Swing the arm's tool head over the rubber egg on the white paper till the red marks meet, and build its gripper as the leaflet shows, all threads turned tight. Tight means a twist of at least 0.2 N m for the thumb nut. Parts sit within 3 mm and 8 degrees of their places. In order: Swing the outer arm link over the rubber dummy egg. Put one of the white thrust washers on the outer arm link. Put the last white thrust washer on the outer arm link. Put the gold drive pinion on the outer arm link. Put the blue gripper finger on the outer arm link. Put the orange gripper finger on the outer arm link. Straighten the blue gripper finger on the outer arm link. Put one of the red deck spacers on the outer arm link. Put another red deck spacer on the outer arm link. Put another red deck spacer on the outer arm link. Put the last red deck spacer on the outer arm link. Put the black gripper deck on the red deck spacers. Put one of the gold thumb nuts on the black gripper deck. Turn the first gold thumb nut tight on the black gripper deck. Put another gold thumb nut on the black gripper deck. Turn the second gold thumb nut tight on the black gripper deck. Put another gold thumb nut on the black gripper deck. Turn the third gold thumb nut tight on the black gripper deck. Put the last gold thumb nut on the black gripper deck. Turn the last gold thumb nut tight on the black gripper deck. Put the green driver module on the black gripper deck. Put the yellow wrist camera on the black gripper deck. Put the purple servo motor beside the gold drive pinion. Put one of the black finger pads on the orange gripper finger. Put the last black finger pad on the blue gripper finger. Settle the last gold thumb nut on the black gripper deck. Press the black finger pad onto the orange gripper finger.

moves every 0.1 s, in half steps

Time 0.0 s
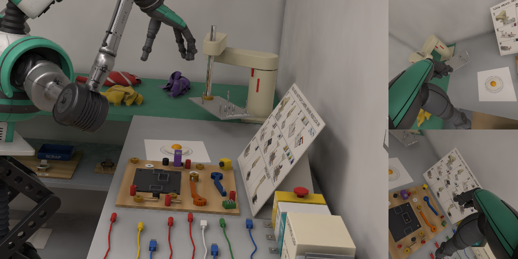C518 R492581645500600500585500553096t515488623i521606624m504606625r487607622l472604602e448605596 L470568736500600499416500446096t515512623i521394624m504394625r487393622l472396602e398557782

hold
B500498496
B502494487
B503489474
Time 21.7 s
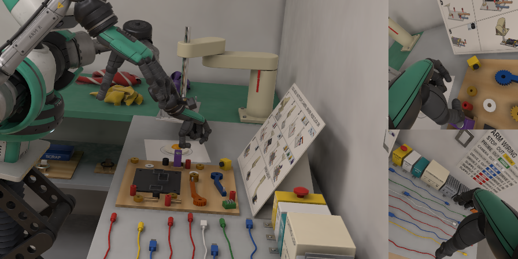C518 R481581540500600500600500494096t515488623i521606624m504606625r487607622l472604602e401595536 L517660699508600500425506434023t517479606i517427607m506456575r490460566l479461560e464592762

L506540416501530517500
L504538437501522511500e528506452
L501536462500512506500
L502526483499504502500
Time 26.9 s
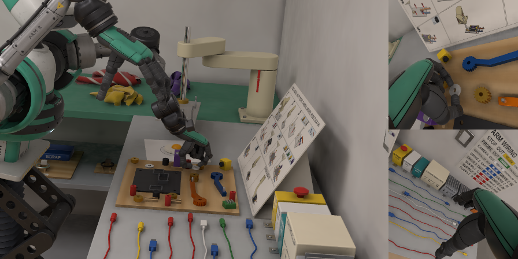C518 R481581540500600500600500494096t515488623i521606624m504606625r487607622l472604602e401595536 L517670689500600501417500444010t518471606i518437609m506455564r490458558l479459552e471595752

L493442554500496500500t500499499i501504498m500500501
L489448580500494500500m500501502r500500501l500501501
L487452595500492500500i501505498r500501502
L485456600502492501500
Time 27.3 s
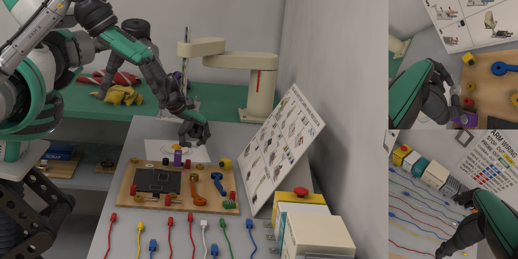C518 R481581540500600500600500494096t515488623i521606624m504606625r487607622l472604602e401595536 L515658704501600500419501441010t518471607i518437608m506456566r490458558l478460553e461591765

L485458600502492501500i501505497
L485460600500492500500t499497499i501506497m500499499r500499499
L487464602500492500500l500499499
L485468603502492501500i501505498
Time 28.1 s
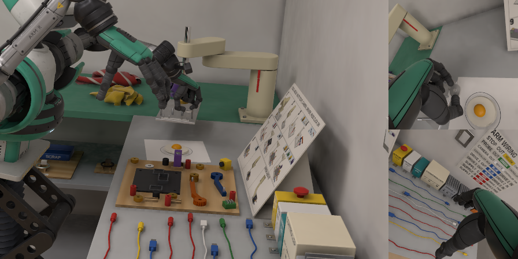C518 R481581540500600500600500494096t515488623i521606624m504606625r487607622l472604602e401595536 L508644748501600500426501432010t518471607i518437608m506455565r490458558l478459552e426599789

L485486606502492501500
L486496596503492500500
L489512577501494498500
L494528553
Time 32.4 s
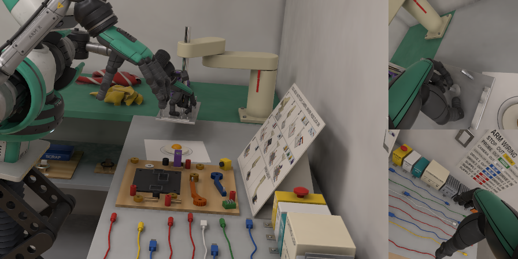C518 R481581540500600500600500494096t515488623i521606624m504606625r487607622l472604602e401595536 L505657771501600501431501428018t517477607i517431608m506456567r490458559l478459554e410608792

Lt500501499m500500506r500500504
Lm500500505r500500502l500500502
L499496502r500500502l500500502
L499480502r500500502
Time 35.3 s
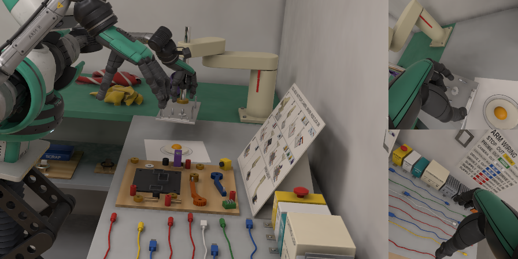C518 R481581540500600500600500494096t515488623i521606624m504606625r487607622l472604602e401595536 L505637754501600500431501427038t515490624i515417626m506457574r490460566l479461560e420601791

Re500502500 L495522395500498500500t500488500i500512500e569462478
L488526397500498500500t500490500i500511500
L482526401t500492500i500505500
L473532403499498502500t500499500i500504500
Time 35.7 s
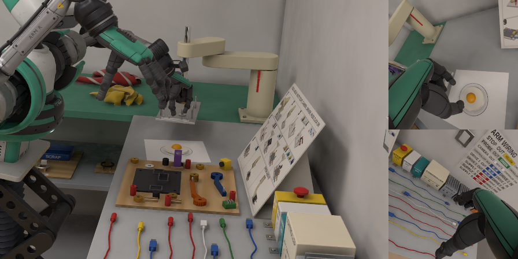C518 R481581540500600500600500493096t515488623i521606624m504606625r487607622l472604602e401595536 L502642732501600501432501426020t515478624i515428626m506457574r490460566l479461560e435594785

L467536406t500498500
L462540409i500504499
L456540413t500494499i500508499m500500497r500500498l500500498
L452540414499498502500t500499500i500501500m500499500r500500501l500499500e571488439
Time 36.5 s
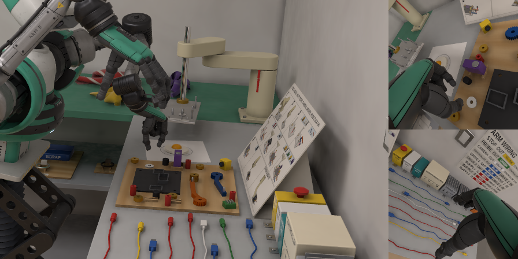C518 R481581540500600500600500494096t515488623i521606624m504606625r487607622l472604602e401595536 L485660697501600501433501425016t515475624i516431625m506457574r490460566l479461559e464587760

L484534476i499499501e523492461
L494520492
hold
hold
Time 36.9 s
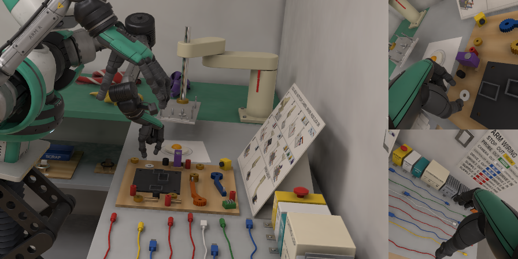C518 R481581540500600500600500494096t515488623i521606624m504606625r487607622l472604602e401595536 L484664695500600500434500425017t515476624i515430626m507457574r490460566l479461559e467586755

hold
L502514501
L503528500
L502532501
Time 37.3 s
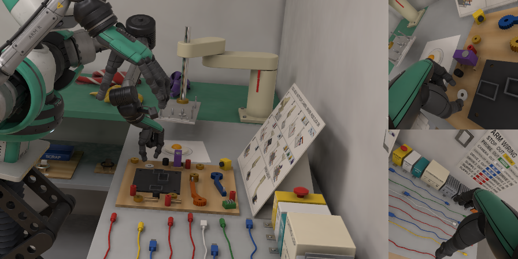C518 R481581540500600500600500494096t515488623i521606624m504606625r487607622l472604602e401595536 L484667695500600500433500425017t515476624i515430626m507457574r490460566l479461559e468587754

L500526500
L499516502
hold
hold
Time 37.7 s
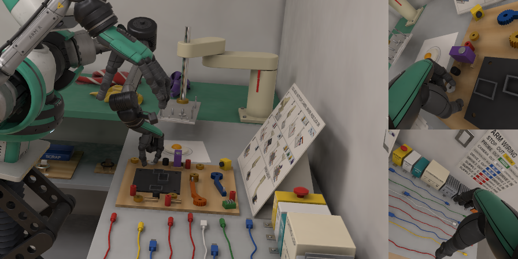C518 R481581540500600500600500494096t515488623i521606624m504606625r487607622l472604602e401595536 L484670695500600500433500425017t515476624i515430626m507457574r490460566l479461559e469589754

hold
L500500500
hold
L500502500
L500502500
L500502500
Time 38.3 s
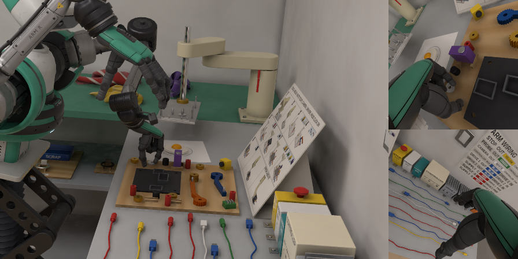C518 R481581540500600500600500494096t515488623i521606624m504606625r487607622l472604602e401595536 L484671695500600500433500425017t515476624i515430626m507457574r490460566l479461559e469589754

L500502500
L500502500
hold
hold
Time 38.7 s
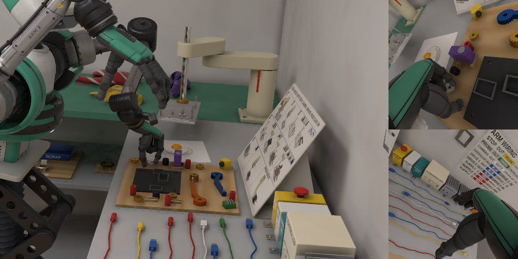C518 R481581540500600500600500494096t515488623i521606624m504606625r487607622l472604602e401595536 L485671695501600500433501425017t515476624i515430626m507457574r490460566l479461559e469590753

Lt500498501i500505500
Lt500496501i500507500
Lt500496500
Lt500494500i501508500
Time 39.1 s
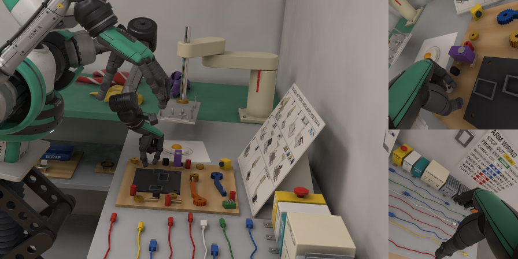C518 R481581540500600500600500494096t515488623i521606624m504606625r487607622l472604602e401595536 L485671695500600500433501425011t515472625i515436626m507457574r490460566l479461559e469590753

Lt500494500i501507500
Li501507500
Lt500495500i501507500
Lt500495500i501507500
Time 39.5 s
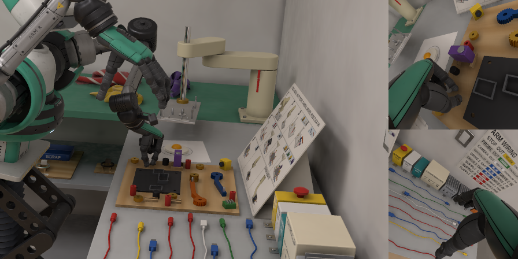C518 R481581540500600500600500494096t515488623i521606624m504606625r487607622l472604602e401595536 L485671695500600500433500425000t515466625i516444626m506457574r490460566l479461559e469590753

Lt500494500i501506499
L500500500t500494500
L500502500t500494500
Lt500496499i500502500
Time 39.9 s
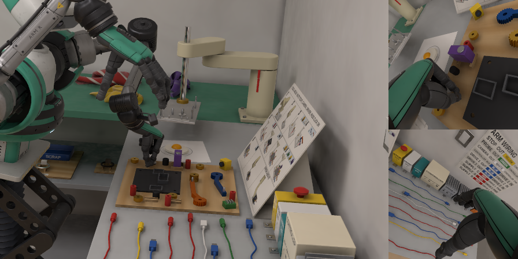C518 R481581540500600500600500494096t515488623i521606624m504606625r487607622l472604602e401595536 L485671695500600500433500425000t515461625i517449625m506457574r490460566l479461559e469590753

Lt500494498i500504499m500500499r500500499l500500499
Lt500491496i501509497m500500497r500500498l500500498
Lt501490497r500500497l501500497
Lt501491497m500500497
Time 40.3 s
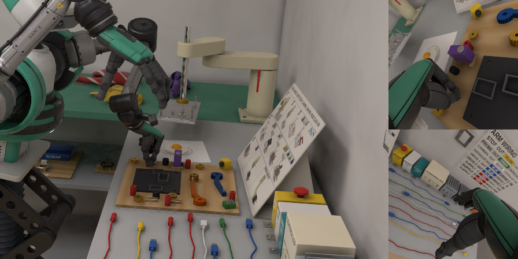C518 R481581540500600500600500494096t515488623i521606624m504606625r487607622l472604602e401595536 L485671695500600500433500425000t515460625i517450625m507457571r491460563l479461557e469590753

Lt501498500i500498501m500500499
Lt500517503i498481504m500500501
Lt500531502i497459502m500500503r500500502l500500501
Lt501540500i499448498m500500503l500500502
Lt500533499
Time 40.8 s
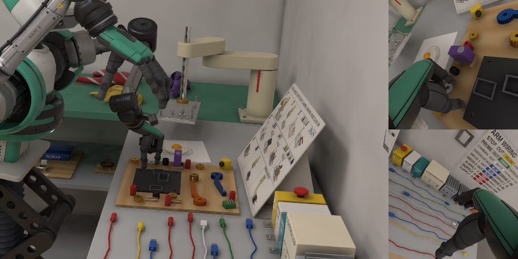C518 R481581540500600500600500494096t515488623i521606624m504606625r487607622l472604602e401595536 L485671695500600500433500425034t515485627i514416628m507457573r491460564l479461557e469590753

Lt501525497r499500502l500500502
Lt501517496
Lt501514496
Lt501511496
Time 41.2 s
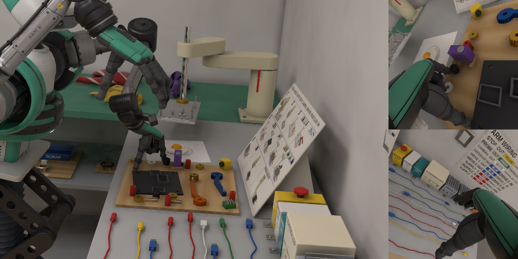C518 R481581540500600500600500494096t515488623i521606624m504606625r487607622l472604602e401595536 L485671695500600500433500425069t515511623i515396624m507457574r490460566l479461559e469590753

Lt501503499i500501500
L500486500t500488502i500506501
L502466501t499481503i499511501
L515458510500502500500t499482499i499509500
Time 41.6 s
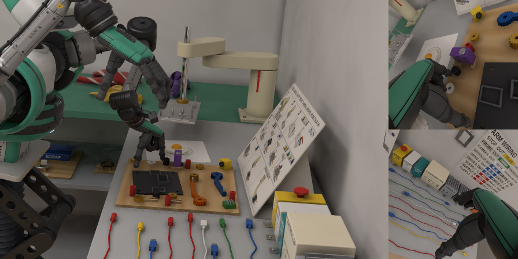C518 R481581540500600500600500494096t515488623i521606624m504606625r487607622l472604602e401595536 L485668695500600500433500425059t515505624i515404627m507457574r490460566l479461559e468588754

L533466523500510500500t500487493
L548478539499518502500t500488485i500506491
L557486557500524500500t501490485i500509486
L548498570500524500500t501490489i501510483
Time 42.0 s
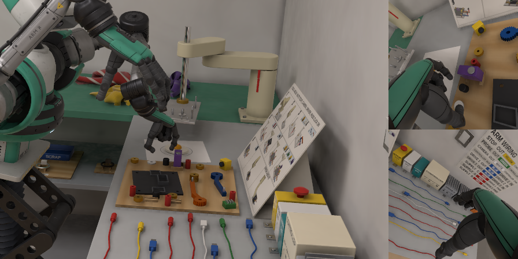C518 R481581540500600500600500494096t515488623i521606624m504606625r487607622l472604602e401595536 L494663703500600500425500434036t515487612i515416619m507457574r490460566l479461559e460586765

L526510575500524500500t501495495i502509489
L508520562500520500500t500497498i501503495e438536566
L500526537i500499500e462536538
L498522517t500499500i500501500
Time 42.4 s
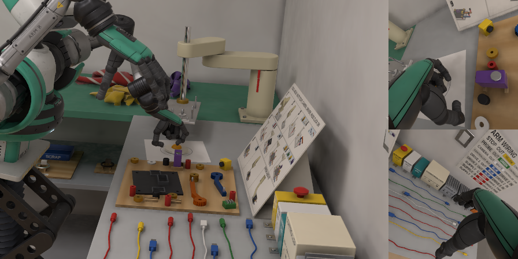C518 R481581540500600500600500494096t515488623i521606624m504606625r487607622l472604602e401595536 L497666716499600500417499444027t516482606i516423608m507457574r490460566l479461559e448593778

L500512506501500498500
Li500503499
hold
L498498499
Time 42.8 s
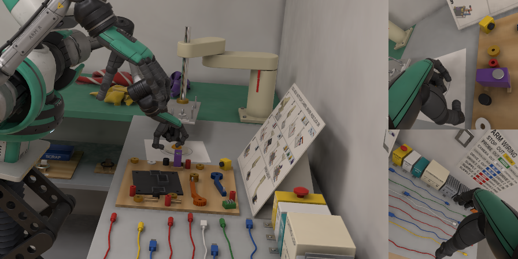C518 R481581540500600500600500494096t515488623i521606624m504606625r487607622l472604602e401595536 L497668716500600500417500444025t516481607i516425608m507457574r490460566l479461559e447594778

L498486499
L498464496
L498460487500492500500
L494474476500482500500
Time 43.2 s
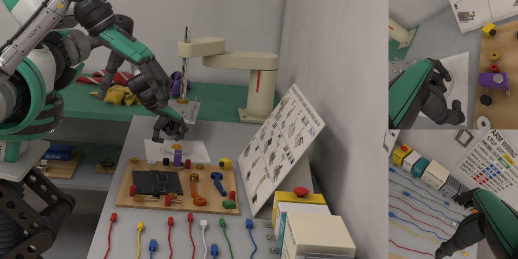C518 R481581540500600500600500494096t515488623i521606624m504606625r487607622l472604602e401595536 L497662715500600500419500441025t516481607i516425608m507457574r490460566l479461559e448592778

L486490464500472500500
L474500457500464500500
L461510459500462500500
L452518467500464500500
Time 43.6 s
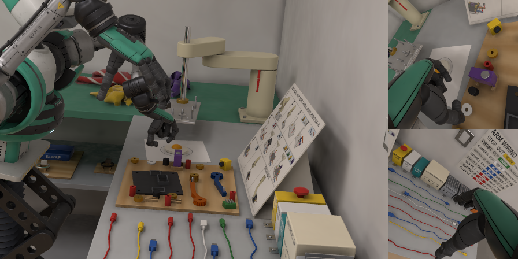C518 R481581540500600500600500494096t515488623i521606624m504606625r487607622l472604602e401595536 L491663706501600500437500423025t516481607i516425608m507457574r490460566l479461559e459590768

L456524478500474500500
L469530487500486500500
L484526494
hold
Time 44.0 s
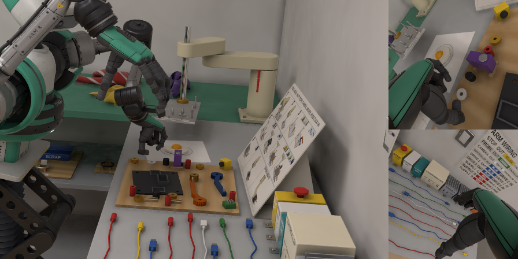C518 R481581540500600500600500494096t515488623i521606624m504606625r487607622l472604602e401595536 L485668703501600500444501417025t516481607i516425608m507457574r490460566l479461559e464593761

hold
hold
L502514501499500502500e501498498
L502528501
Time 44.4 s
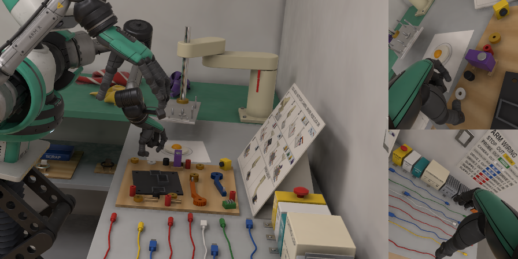C518 R481581540500600500600500494096t515488623i521606624m504606625r487607622l472604602e401595536 L485670704500600500444500417025t516481607i516425608m507457574r490460566l479461559e464592761

L502532501
L499526502
L499516502
hold
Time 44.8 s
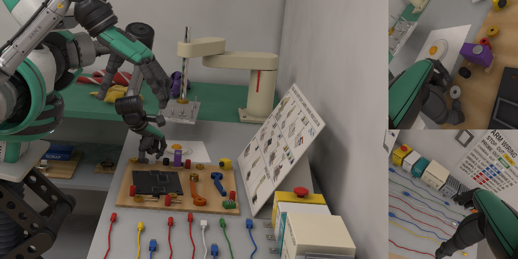C518 R481581540500600500600500494096t515488623i521606624m504606625r487607622l472604602e401595536 L485675704500600500444500417025t516481607i516425608m507457574r490460566l479461559e466595760

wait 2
L500500500
hold
L500502500
L500502500
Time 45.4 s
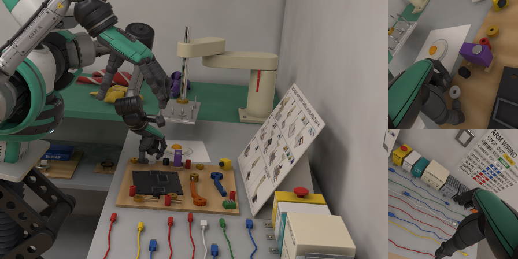C518 R481581540500600500600500494096t515488623i521606624m504606625r487607622l472604602e401595536 L485675704500600500444500417025t516481607i516425608m507457574r490460566l479461559e466595760

L500502500
L500504500
hold
hold
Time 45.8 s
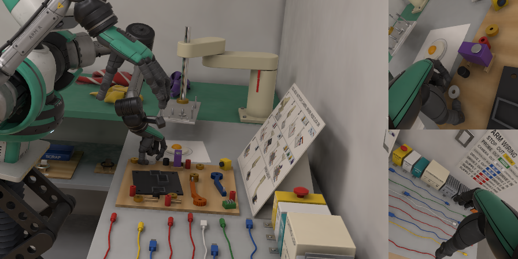C518 R481581540500600500600500494096t515488623i521606624m504606625r487607622l472604602e401595536 L485676704500600500444500417025t516481607i516425608m507457574r490460566l479461559e466595760

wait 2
L498502499
hold
L499504502
hold
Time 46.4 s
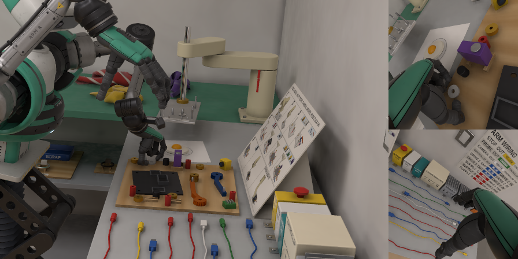C518 R481581540500600500600500494096t515488623i521606624m504606625r487607622l472604602e401595536 L485676704500600500444500417025t516481607i516426607m507457574r490460566l479461559e466595760

L500504500
L500504500
Lt501500500
hold
Li500499501
hold
Lt500496500i500504501
hold
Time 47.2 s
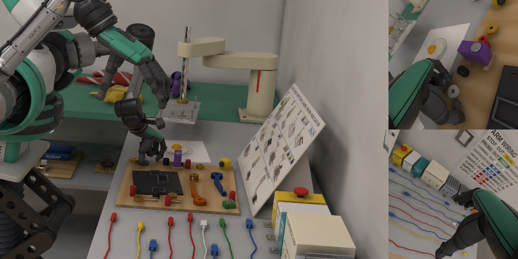C518 R481581540500600500600500494096t515488623i521606624m504606625r487607622l472604602e401595536 L485676704500600500444500417024t517480606i516426607m507457574r490460566l479461559e466596760

Lt500496500
L498502499500500503500i501505501
Lt500498500
Lt500497500i500505500
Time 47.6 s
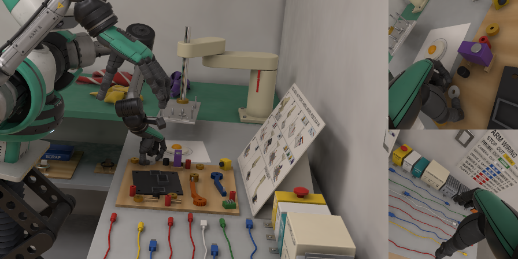C518 R481581540500600500600500494096t515488623i521606624m504606625r487607622l472604602e401595536 L485676704500600500445500417018t517476606i517429608m507457574r490460566l479461559e466596760

Li500505500
Lt500498500i500505500
Lt501498500i501505500
Lt501498500i501505501
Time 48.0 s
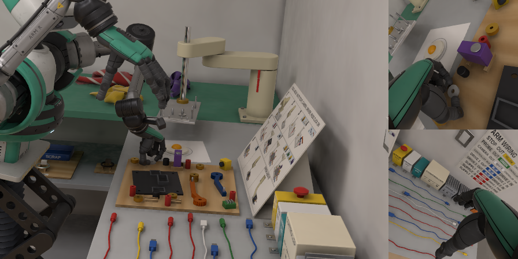C518 R481581540500600500600500494096t515488623i521606624m504606625r487607622l472604602e401595536 L485676704500600500445500417013t517473607i517434607m507457574r490460566l479461559e466596760

Lt501497500
Lt500497500
Lt500500499i500502499
L498504499t499498498i500504498m500500497r500500497l500500498
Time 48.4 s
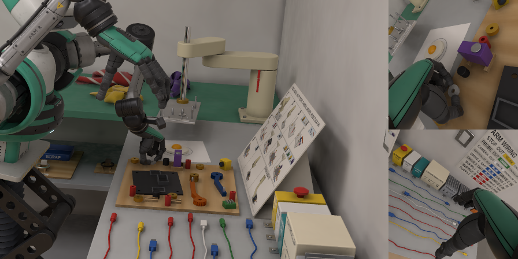C518 R481581540500600500600500494096t515488623i521606624m504606625r487607622l472604602e401595536 L485676704500600500445500417011t518472607i518435608m507457574r490460566l479461559e466595760

hold
L498498499t500496499i501505499m500500497l501500497
L498492499t500497499m500500497r500500497l501499497
L500486500i501505498m500500497
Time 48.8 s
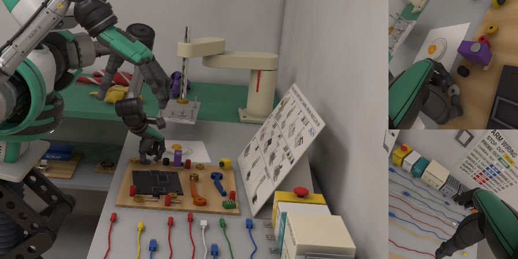C518 R481581540500600500600500494096t515488623i521606624m504606625r487607622l472604602e401595536 L485676704499600500444500417011t518472606i518436608m507457570r490460563l479461556e466595760

L500478503m500500497r500500497l500500498
L503466505m500500497r500499497l500500498
L507458514
L515458534500498500500
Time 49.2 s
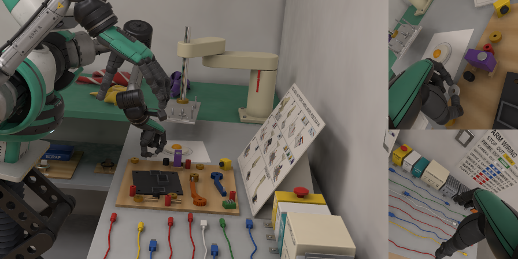C518 R481581540500600500600500494096t515488623i521606624m504606625r487607622l472604602e401595536 L486669705499600500444500417011t518472607i518436608m507456566r490459559l478460554e464592763

L527460557500494500500m500499498r500499498l500499499
L535460572501494498500
L539460581501494498500
L538460585500494500500
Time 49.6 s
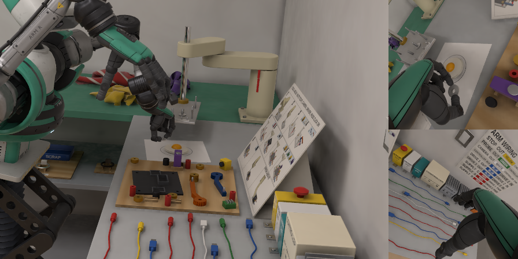C518 R481581540500600500600500494096t515488623i521606624m504606625r487607622l472604602e401595536 L492661719500600500448500415011t518472607i518436608m507456565r490458558l478459553e452591775

L535460585500494500500e431502549
L529464589501492498500
L523466590501492498500
L513472595501492498500
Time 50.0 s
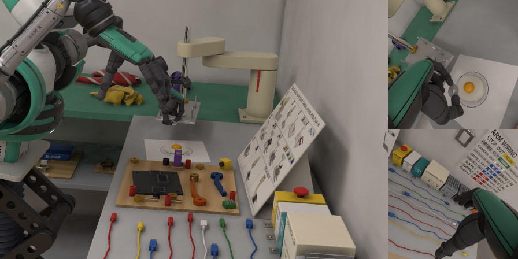C518 R481581540500600500600500494096t515488623i521606624m504606625r487607622l472604602e401595536 L499653738500600499452499412011t518472607i518436608m507455564r490458557l478459553e437593785

L506476597501494498500
L498480598501494498500
L492484596501492498500
L490490592501492498500
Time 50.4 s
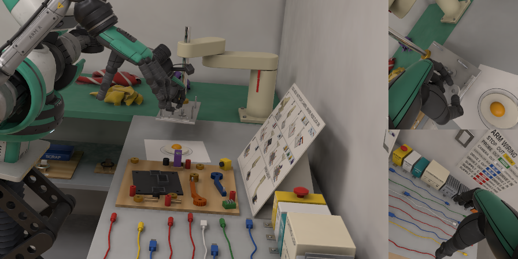C518 R481581540500600500600500494096t515488623i521606624m504606625r487607622l472604602e401595536 L498649759500600499456499410011t518472607i518436608m507455564r490458557l478459553e421602791

L489496580503494500500
L493510554
L497518529501498498500
L499514510
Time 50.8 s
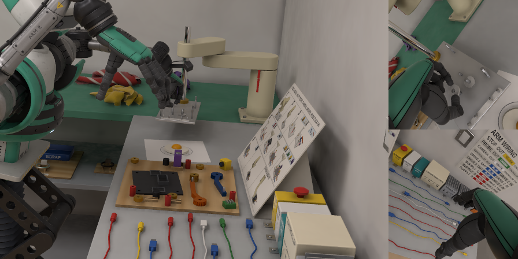C518 R481581540500600500600500494096t515488623i521606624m504606625r487607622l472604602e401595536 L497650771501600500459500409011t518472607i518436608m507455564r490458557l478459553e412607792

hold
hold
hold
hold
L498502499
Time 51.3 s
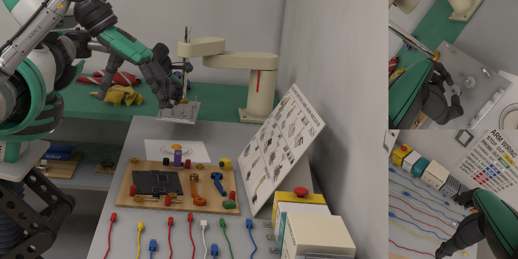C518 R481581540500600500600500494096t515488623i521606624m504606625r487607622l472604602e401595536 L497651772501600500459500409011t518472607i518436608m507455564r490458557l478459553e412607792

hold
L498504499500498503500
L500506500
L500508500500500500500
